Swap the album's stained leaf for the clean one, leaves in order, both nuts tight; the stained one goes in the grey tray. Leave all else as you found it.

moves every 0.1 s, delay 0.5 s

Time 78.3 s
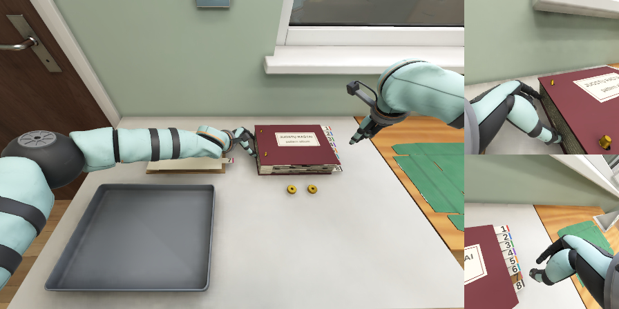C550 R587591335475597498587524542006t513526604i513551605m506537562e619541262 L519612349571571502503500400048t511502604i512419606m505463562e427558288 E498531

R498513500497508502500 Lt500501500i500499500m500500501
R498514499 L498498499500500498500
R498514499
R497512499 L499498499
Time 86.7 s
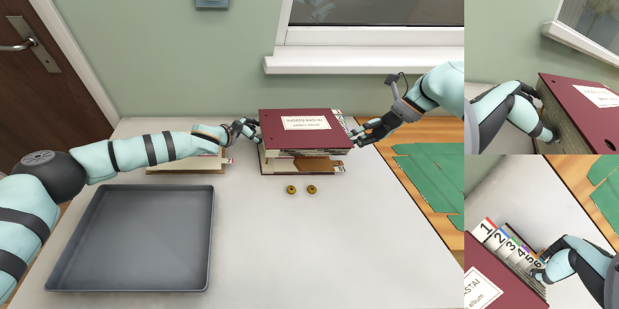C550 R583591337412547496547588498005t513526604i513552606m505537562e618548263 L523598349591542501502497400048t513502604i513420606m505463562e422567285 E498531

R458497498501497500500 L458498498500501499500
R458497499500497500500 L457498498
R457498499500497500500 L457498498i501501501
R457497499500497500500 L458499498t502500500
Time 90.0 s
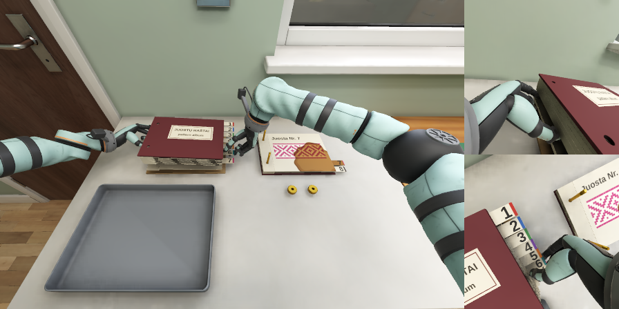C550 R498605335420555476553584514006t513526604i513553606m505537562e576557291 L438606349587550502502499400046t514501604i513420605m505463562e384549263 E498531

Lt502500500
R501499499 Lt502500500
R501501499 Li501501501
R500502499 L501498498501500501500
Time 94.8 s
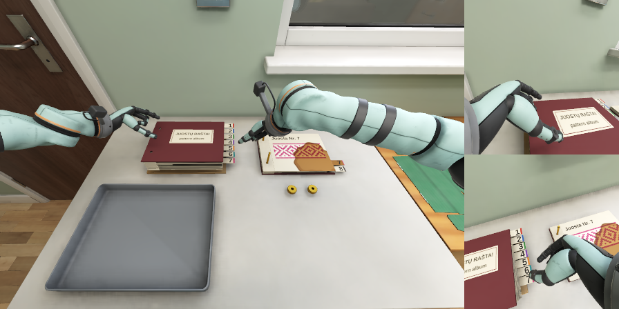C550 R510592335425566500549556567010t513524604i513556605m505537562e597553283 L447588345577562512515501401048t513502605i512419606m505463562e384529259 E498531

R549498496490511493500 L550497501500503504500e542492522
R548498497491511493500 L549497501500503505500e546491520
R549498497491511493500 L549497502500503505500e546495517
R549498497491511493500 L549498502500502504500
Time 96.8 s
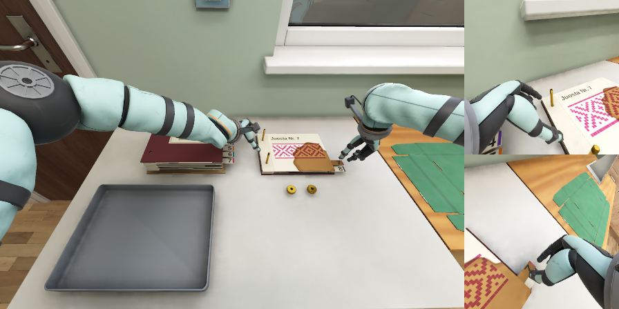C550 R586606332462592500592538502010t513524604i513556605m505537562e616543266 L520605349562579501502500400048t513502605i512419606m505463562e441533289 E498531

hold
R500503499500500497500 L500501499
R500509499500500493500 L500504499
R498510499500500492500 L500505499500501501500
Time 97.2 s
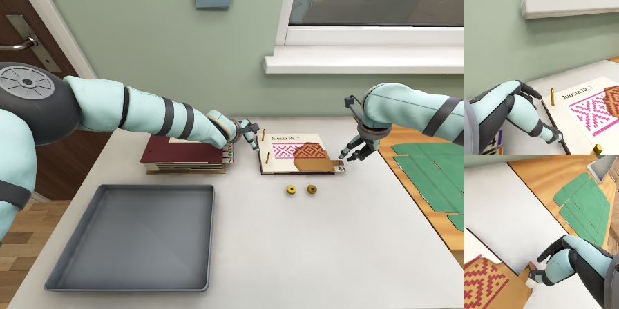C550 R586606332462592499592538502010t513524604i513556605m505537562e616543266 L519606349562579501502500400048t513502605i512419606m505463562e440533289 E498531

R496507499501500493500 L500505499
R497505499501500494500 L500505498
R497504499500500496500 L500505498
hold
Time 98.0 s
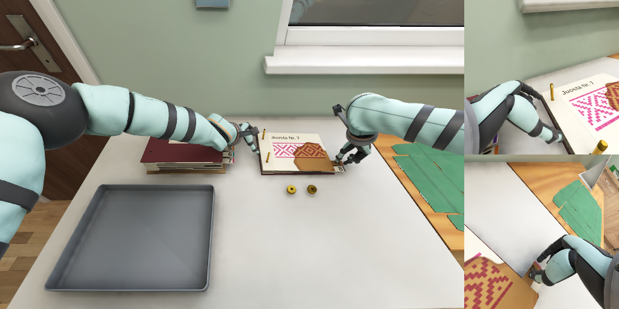C550 R586612332474597500596526502010t513524604i513556605m505537562e613545270 L520609349561579500501500400048t513502605i512419606m505463562e441536289 E498531

hold
Rt500499500
Rt500498501 L499497499
hold
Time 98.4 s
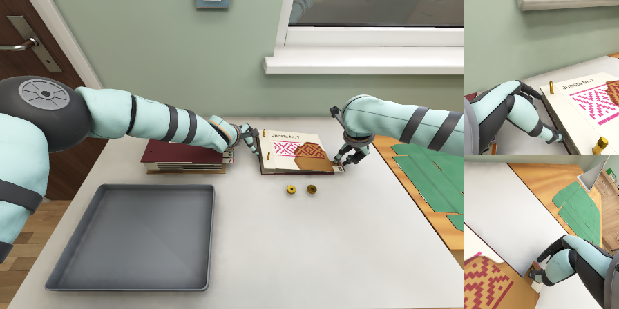C550 R585612332475597500597525502010t513523604i513556605m505537562e612545270 L520610349561579500501500400048t513502605i512419606m505463562e442537290 E498531

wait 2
Rt499498500 L502501498501500496500
L505503499501500492500
L505502500500500492500
R499500499499500501500 L505500499500500495500
R501500498499500511500 L504499498
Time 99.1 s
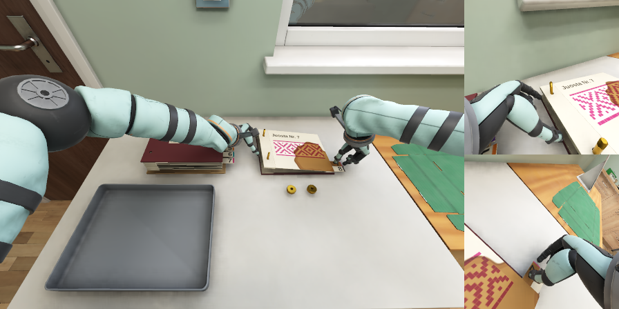C550 R586612332475597500597525502010t513523605i513556605m505537562e612545270 L520610349561579500501500400048t513502605i512419606m505463562e442536290 E498531

R503499497500500520500t499498501 L502499499500500499500
R503498497500500522500t500499501
R502498498500500520500t500501500 L499498498i501500500
R501498499500500518500
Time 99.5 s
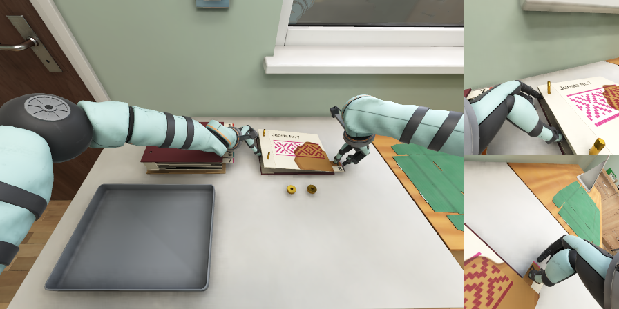C550 R586612332475597500597524502010t513523604i513556605m505537562e613545270 L522611349567574501501500400048t513502605i512419606m505463562e438544290 E498531

R500498499500500518500i499502501
R499498499500500518500
R499498499500500516500
R498497499500500514500
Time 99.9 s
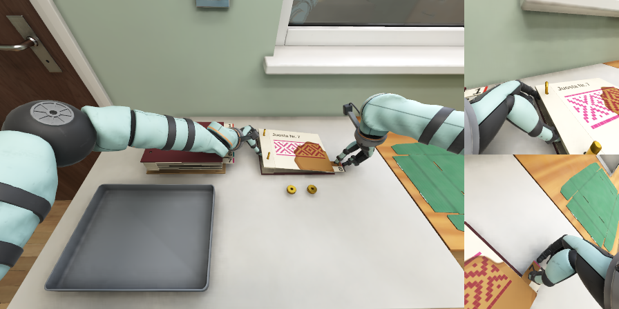C550 R586612332453588499588547501012t512521605i513554605m505537562e617546265 L523611350569573501501500400048t513502605i512419606m505463562e438545290 E498531

R496497499500500512500
R496497499500500507500
Lt501501500
Ri501497500
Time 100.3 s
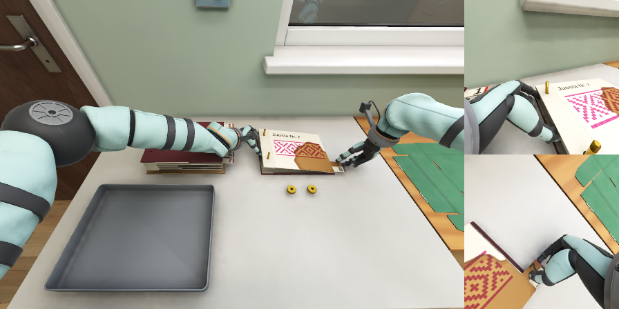C550 R585611332430572499572570501011t512523605i513555605m505537562e620548261 L523611349569572501501500400048t513502605i513419605m505463562e438545290 E498531

Ri501496499
Ri501495499
R497498499500500502500t500505500 Lt502500500
R496497499500500505500i500498500
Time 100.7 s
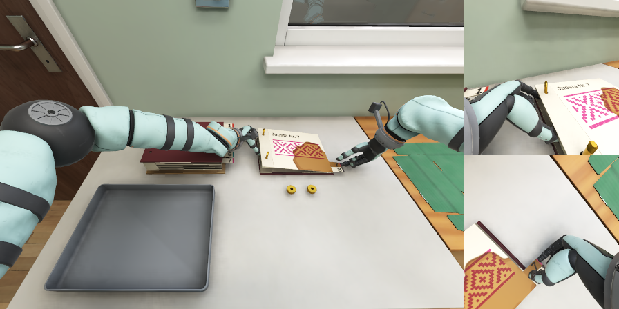C550 R585610332419559499559581501012t512523605i512559606m505537562e621549259 L523611349569572501501500400048t512501605i513419605m505463562e437545290 E498531

R496497499500500506500t500505500 Lt502500500
R497497499500500505500t500505500
R498497499500500504500t500505500 Li500501500
R498497499500500503500t500505500
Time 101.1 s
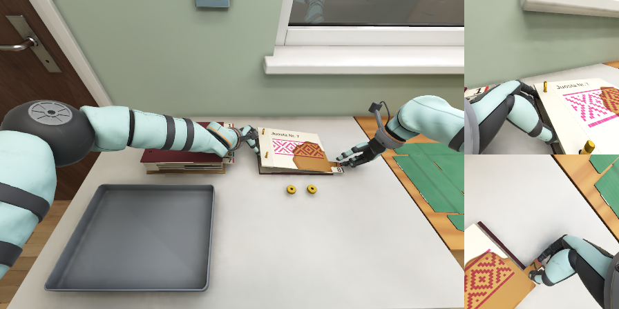C550 R584610332419559499559581501012t512523605i513558606m505537562e621549259 L523611349569572501501500400049t512502605i513419605m505463562e437545290 E498531

R498497499500500503500t500505500
R498497499500500503500t500505500
R498496499500500503500i500496499
R498496499501500502500t500503498i501492498
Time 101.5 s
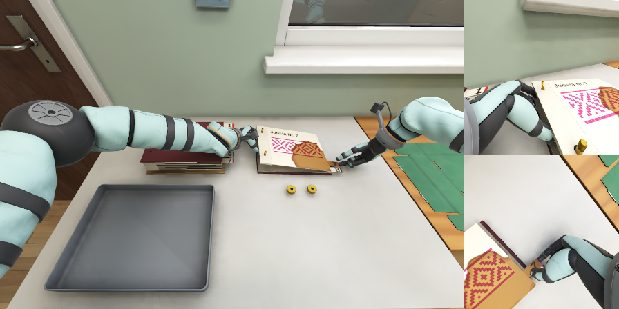C550 R583610332415552499552585501007t513528605i512558606m505537562e621550259 L523611349569572501501500400048t513502605i513419605m505463562e437545290 E498531

R498497499501500502500t501504497i502489497m500500498
Rt501505498i502490498m500500497
Rt500503499 Li501501500
Rt500503499i500495499m500500497
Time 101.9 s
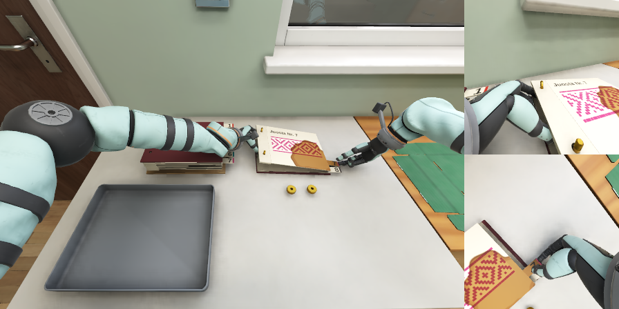C550 R583609332412548498548588500001t513534605i512558606m505537562e622551258 L523611349569572501501500400048t513502605i513420605m505463562e437545290 E498531

Rt500504498i500494498
Rt499492501i501500500m500500501
Rt500491501 Lt500499500
Rt501489502i501500500
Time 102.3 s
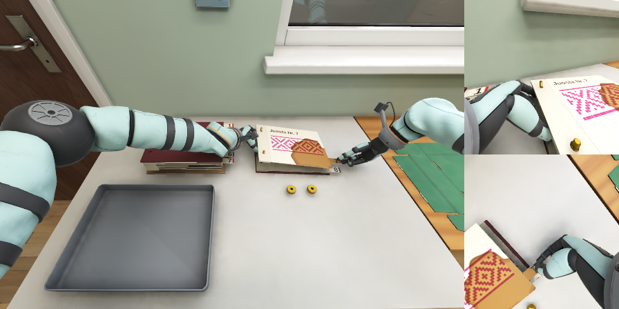C550 R583608332411545499545589501000t513538603i514551604m505537561e622551258 L523611349569572501501500400048t513502605i512419605m505463562e437545290 E498531

Rt500488502 Lt499500500
Rt499494501i499500500
Rt498498500
Rt499502500
hold
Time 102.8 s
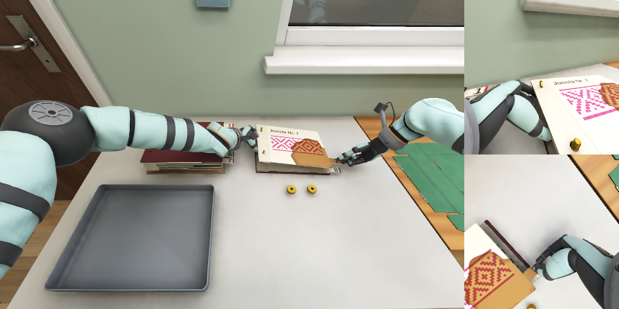C550 R583608332411545499545589501000t513534603i514551605m505537559e622551258 L523611349569572501501500400048t513502605i513420605m505463562e437545290 E498531

Li499500500
hold
hold
hold
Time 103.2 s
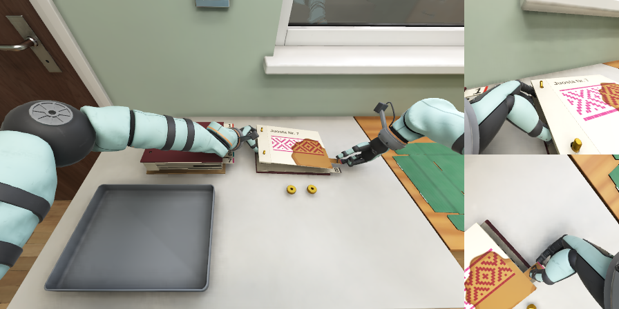C550 R583608332411545499545589501005t512526605i513551605m505537560e622551258 L523611349569572501501500400048t513502604i513420605m505463562e438545290 E498531

R499498498
hold
R500498498
hold
hold
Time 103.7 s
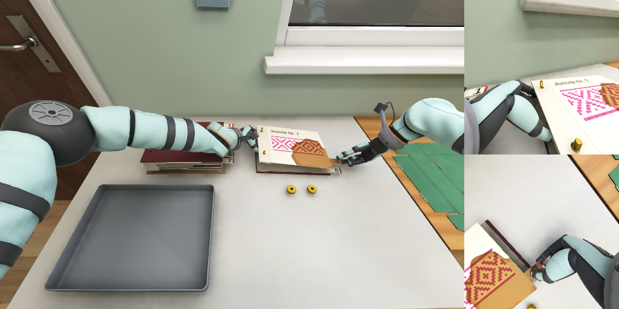C550 R583609332411545499545589501004t512527605i513551605m505537560e622551258 L523611349569572501501500400048t512502604i512420605m505463562e438545290 E498531

R497497497500501500500 L498495500500501499500
R495497496500502500500 L497492501500501498500
R494497496500502500500 L496491502500502497500
R495497497500503500500 L497491502500502497500i501499500
R495497497500503500500 L497490502500502498500
R495498497500502500500 L497491501500502498500
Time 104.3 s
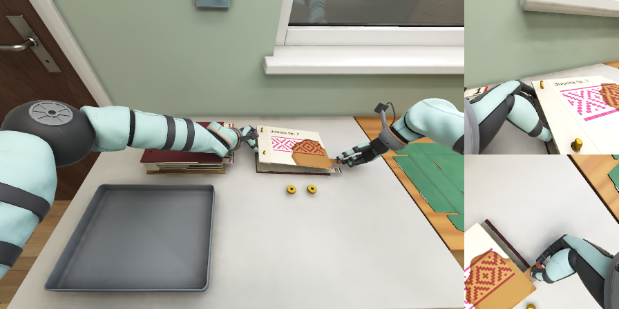C550 R583608331411545499545589501004t512527605i513551605m505537560e622551258 L523611349569572501501500400048t512502604i512420605m505463562e438545290 E498531

R497498497 L498494500
hold
hold
hold
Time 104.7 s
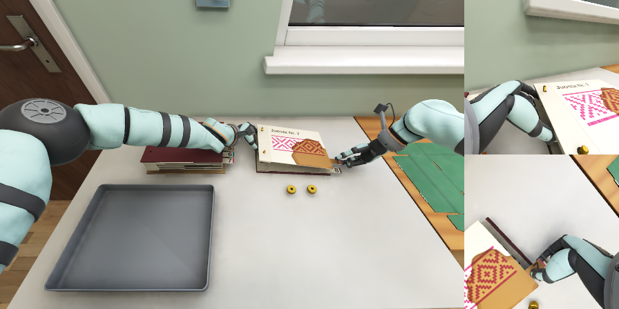C550 R581608330411545502545589499004t512527605i513551605m505537560e623550257 L522608351572570499498500400048t512502604i512420605m505463562e436544290 E498531

Rt501506500i500497501m500500502 Li500500501
hold
Rt501507499i500498500m500500502 Li500501500
Rt500506500i499502500 Lt500499500i500501500
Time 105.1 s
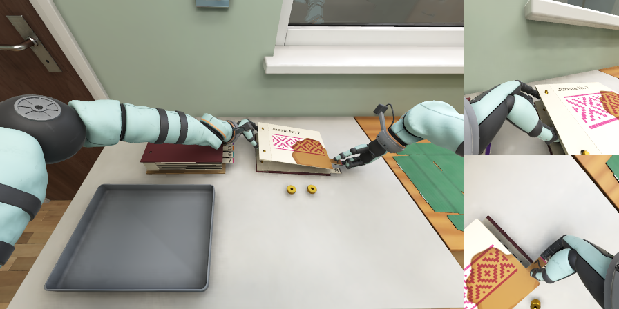C550 R580608330411545503545589498004t512527605i513551605m505537560e623550256 L522606351573569497497500400048t512502604i513419605m505463562e435543290 E498531

Rt500504498i500494498
R499498499t501509496i502488496m500500498 Lt501498500m500500499
Rt501514494i503481493m500500497
Rt502515494
R499497499t501513495i502488495m500500497 Lt500498500i500503500
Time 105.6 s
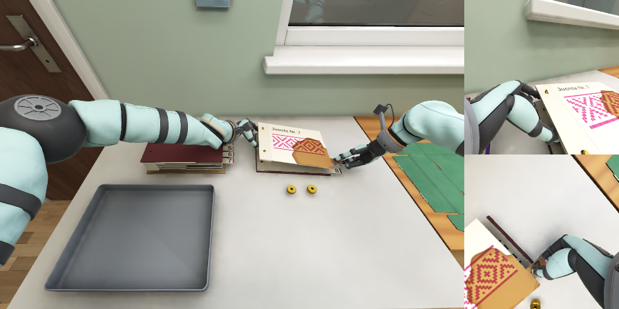C550 R580608330411545503545589498000t513532605i513550606m505537562e623550256 L522606351573569497497500400048t512502604i513419606m505463562e435543290 E498531

R499492499t501511496i501491497 L499497498500500498500m500500499
R500487499t501510496i501492497m500500497 L499496498500500496500t501502500i500500499m500500501
R500485498t501508497i501494498 L499495499501500495500t501503500i500498500
R499484499m500500497 L500495499500500494500t502504500
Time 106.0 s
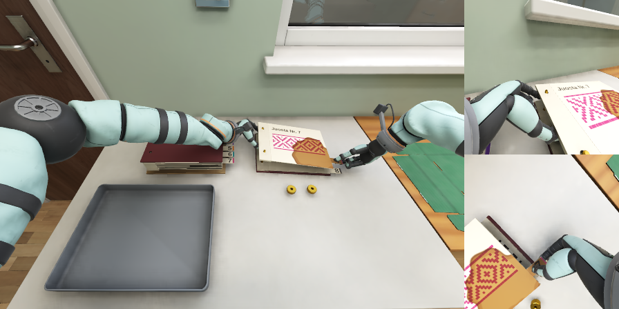C550 R580608330411545503545589498000t513534604i514546604m505537560e623550256 L522606351573569497497500400046t512500604i513419606m505463561e435543290 E498531

R499484499t501507498i501494498 L501494498500500493500i500499500
R500484499t501506498i501495498m500500498 L501492498500500491500t502502500
R499484499501500500500m500500498 L501490498499500489500
R498484499m500501498 L501488498499500488500
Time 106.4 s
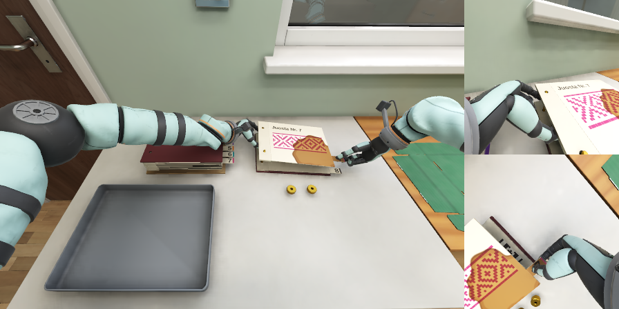C550 R580605330411545503545589498000t513534604i514546605m505537557e623549256 L522605351575566497497500400045t512500604i513421605m505463561e434545290 E498531

R498483499 L503487498499500488500t502500500
R499482499500500501500t501505498 L504485498499500487500t502499500
R499481499500500502500 L504483498500500487500
R499481499500500502500m500500501 L503483499500500488500
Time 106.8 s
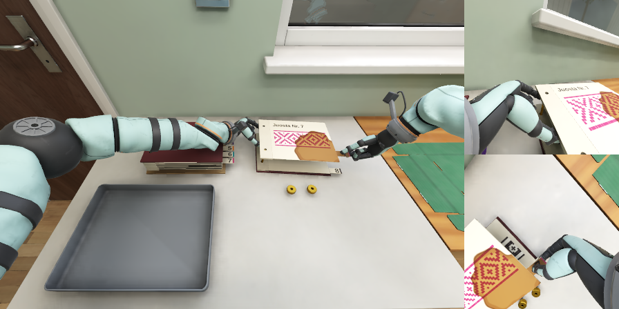C550 R581598330411545504545589499000t513534604i514546605m505537554e624545255 L523602351584554497497500400049t512503604i513420605m505463562e428554289 E498531

R499488499i501495499 L502488499500500492500t501499500
R499495499
hold
hold
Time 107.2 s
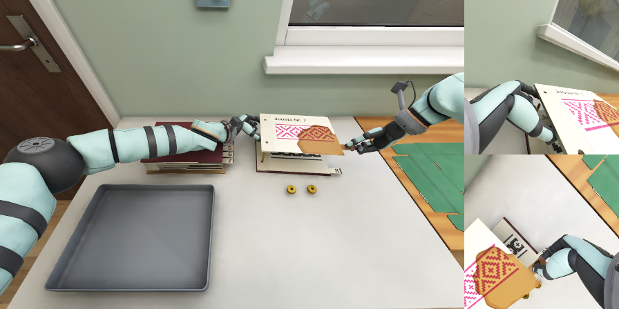C550 R580591330410544504544590499000t513535604i514546605m505538553e624543254 L524596351592540496496499400049t513503604i513419605m505463562e425561288 E498531

R476498498500499500500 L476498496500499500500
R454498497 L453498494t500500501
R446498496501499500500 L444498494500499500500t499500500
R446498496501498500500 L444499493500498500500
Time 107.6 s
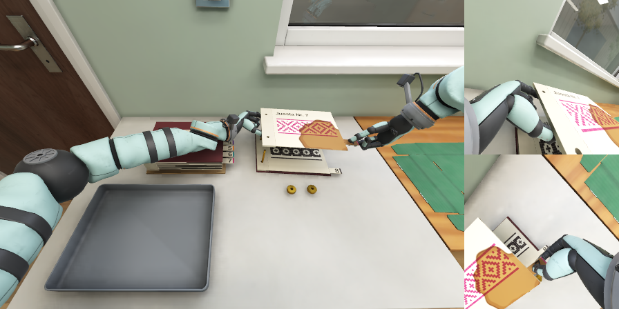C550 R580587330410543504543590499000t513535604i514546605m505538554e624542254 L525593351595531496496500400048t514502604i513419605m505463562e425566286 E498531

R448499496500498500500 L446499493
R449499497500498500500 L447499493500499500500
R449498497 L446499494500499500500
R448498497500499500500 L446499494500499500500
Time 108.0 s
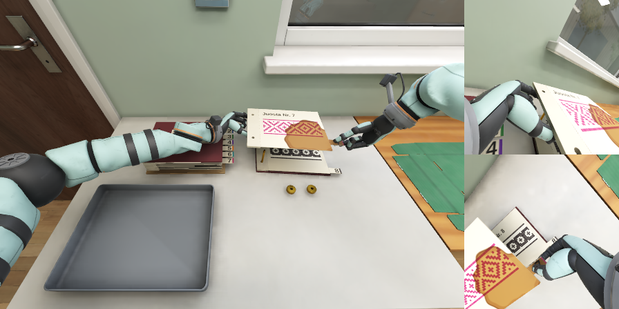C550 R565587329410543503543590500000t513535604i514546605m505538554e622543258 L509593350595531498498500400048t513502605i513419605m505463562e411565282 E498531

R448498497500498500500 L446498493500499500500
R452498497 L450499494500498500500e477493479
R471498498 L470499496
R491499498501500500500 Lt501501500
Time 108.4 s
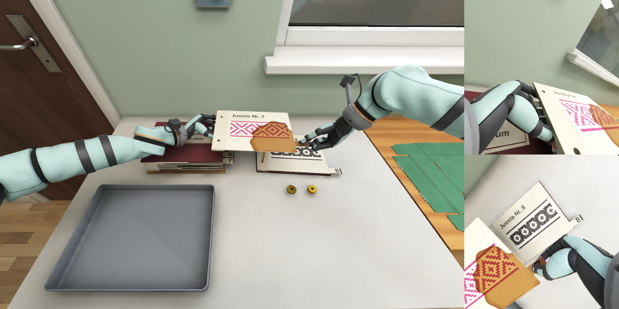C550 R542588328410543500543590501000t513535604i514546605m505538554e615545267 L486593347595532501501500400048t512502604i513419605m505463562e394562273 E498531

L501497499
hold
hold
hold
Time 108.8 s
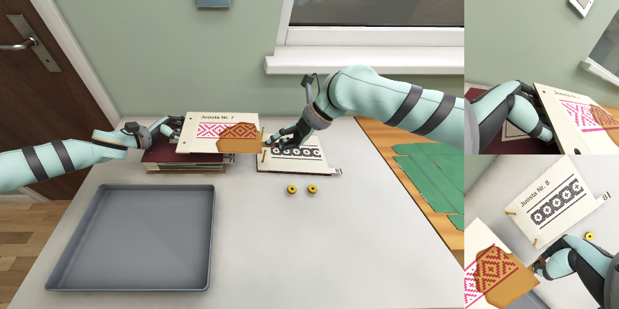C550 R523587327410543498543590502000t513535604i514546605m505538554e608547275 L467593345595532503503500400048t512502604i513419605m505463562e386558265 E498531

R501498500
L501498499
R501499499 Lt500499500
hold
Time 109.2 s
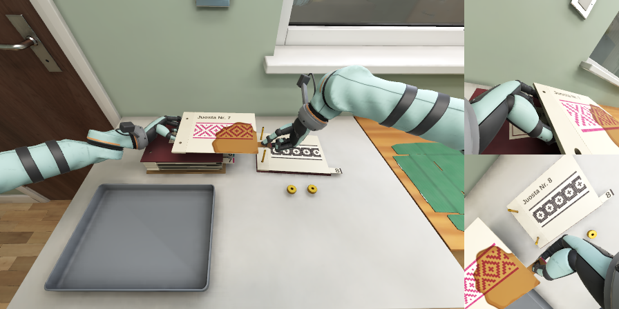C550 R522588327410543499543590502000t513535604i514546605m505538554e606547276 L466593345595532503503500400048t513502604i513419605m505463562e384558263 E498531

hold
hold
Lt501500500 B498501500
Rt501504499i500495498 B491506500
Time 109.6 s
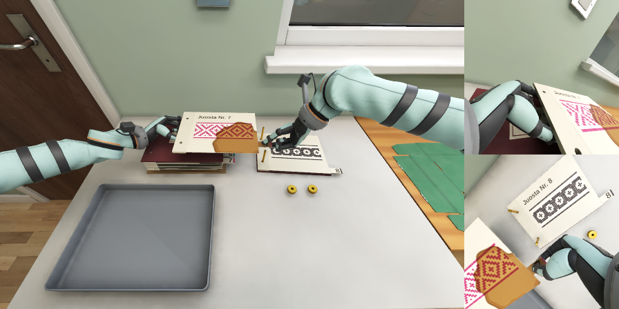C550 R523587327410543499543590502000t513535604i514546605m505538554e607547276 L466593345595532503503500400049t513503604i513419605m505463562e384558264 E498531

L500498497t502500500 B481513500
B471519500
B463525501
Lt502500500 B456530501
B451533501
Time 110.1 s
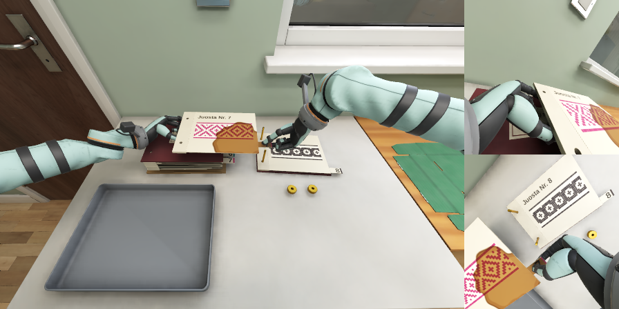C550 R523588327410543499543590502000t513535604i514546605m505538554e606547276 L466593345595532503503500400048t513502604i513419605m505463562e384558263 E498531

B449534501
B448535501
B449534500
B453532500
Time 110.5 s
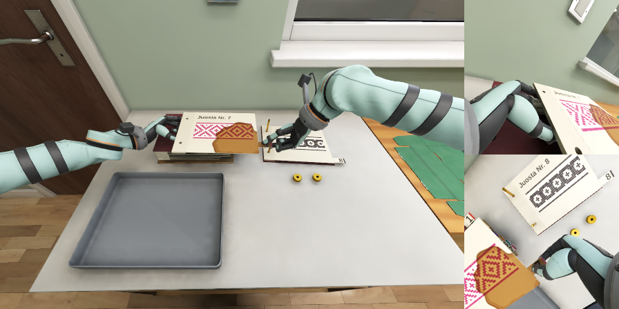C550 R522587327410543499543590502000t513534604i514546605m505538554e606546275 L466592344595532503503500400047t514501604i513419605m505463562e383558262 E498531

Lt501499500 B458528501
B464524501
B473518500
Lt501500500 B482512500
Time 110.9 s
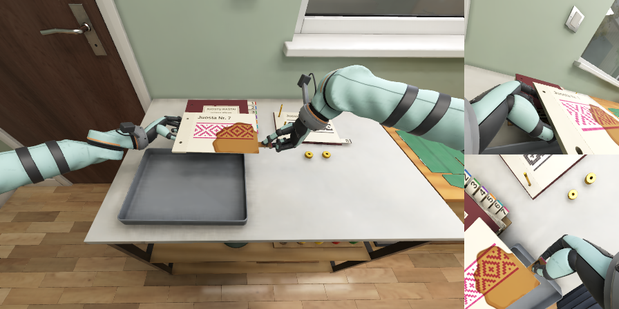C550 R523588327410543499543590502000t513534604i514546605m505538554e607547276 L466593345595532503503500400047t515501604i513419605m505463562e384558263 E498531

B492506501
hold
hold
hold
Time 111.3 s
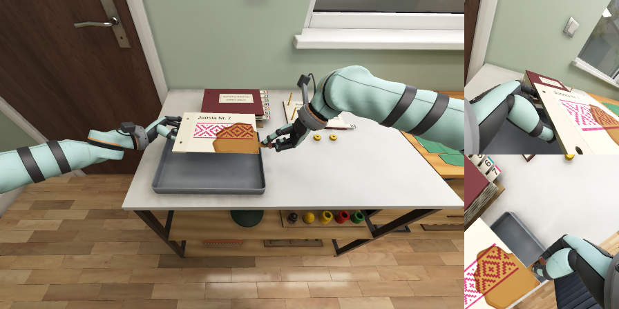C550 R523588328410543499543590502000t513534604i514546605m505538554e607547277 L466593346595531503503500400047t515501604i513419605m505463562e385558265 E498531

hold
hold
hold
hold
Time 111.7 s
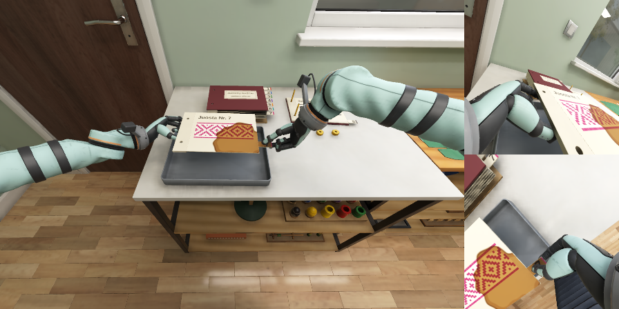C550 R523588328410543499543590502000t513534604i514546605m505538554e607547277 L467593346595531503503500400047t516501604i513419605m505463562e385558265 E498531

Lt500501500
hold
L500498498
R500503498501500499500 L500505498501500504500
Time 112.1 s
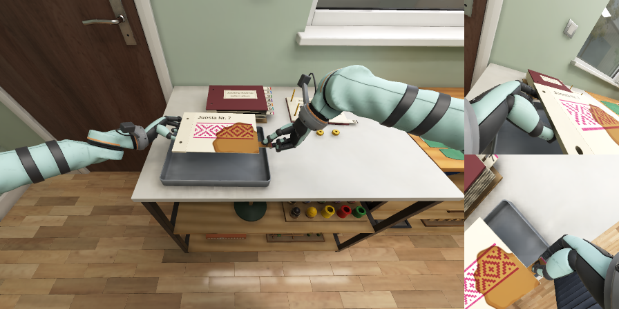C550 R523587327410543499543590502000t513534604i514546605m505538554e607547276 L466593345595532503503500400047t516501604i513419605m505463562e384558264 E498531

R501509499501500498500 L500513498501500510500
R501511499501499498500 L499516498501500513500
R501511499501499498500 L499517499501499513500
R501511499501500497500 L499516499501499513500
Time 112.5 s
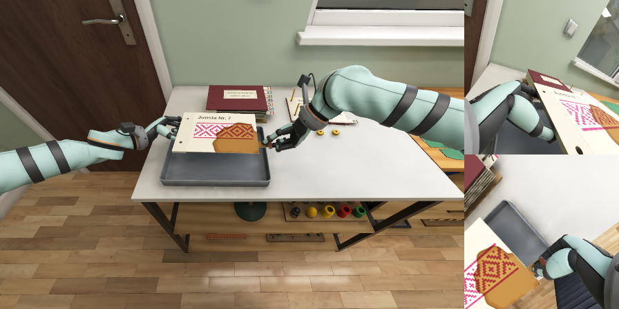C550 R523588327410543499543590502000t513534604i514546605m505538554e607547276 L466593345595532503503500400047t516501604i513419605m505463562e384558263 E498531

R500511499501500496500 L498516498501500513500
R499510499501500496500 L497516498501500512500t500499500
R499509499500500495500 L496515498500500512500
R499508499500500495500 L495514499500500512500
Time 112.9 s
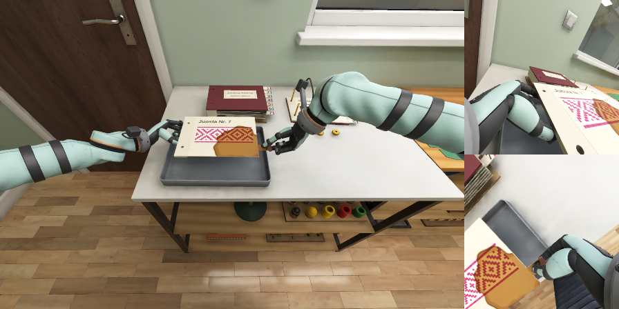C550 R523591327411545499545589504000t513534604i514546605m505538554e606548276 L466598345590543503503502400048t516502604i513419605m505463562e385556265 E498531

R499507499500500495500 L495513499500500511500
R499504499 L496506498498501510500
L496496499496502508500
R501499498501500499500 L495494500497502507500
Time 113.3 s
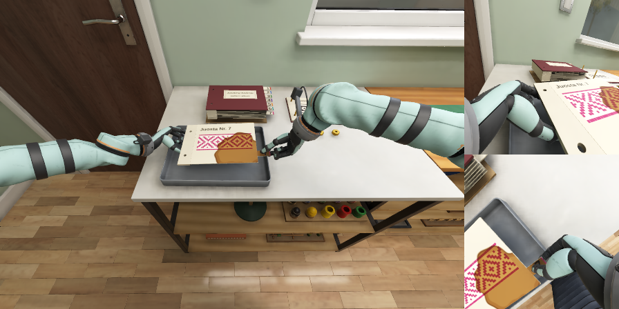C550 R523597328413549499549587505000t513534604i514546605m505538554e605550277 L465607345581559505503504400048t516502604i513419605m505463562e387552267 E498531

L494495500499501507500t500501500
R500498499 L494495499500500506500t500501500
L495492499500500505500t498501500
L495481499500500502500t497501500
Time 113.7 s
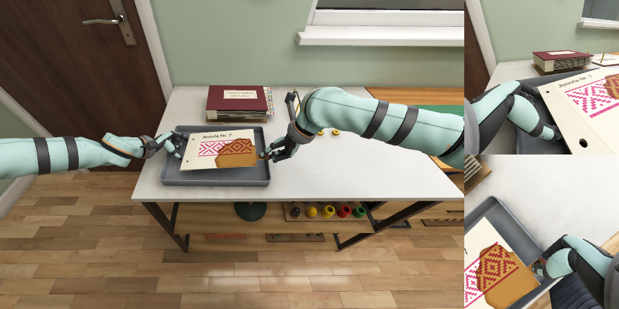C550 R523601327416555499554584505000t514534604i514546605m505538554e603550279 L462613344570572503501503400046t517500604i513419605m505463562e391545271 E498531

Rt499504498 L495469499500500498500
R496499499502498498500 L495467498500500495500
R490501499505496495500 L495470498500500494500
R487502499507495494500 L497481499500500496500
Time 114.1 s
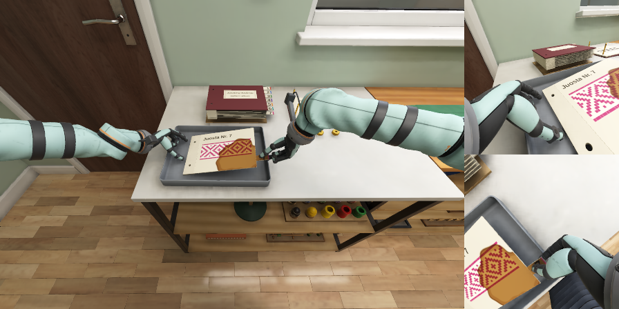C550 R523601327417555499555583505000t514535604i514546605m505538554e603550279 L459612345562578500500500400047t515501604i513419605m505463562e395536273 E498531

R487501499508495493500 L499492499
R488501498507495493500
R488501499507495493500
R492501499505496495500 L501498499
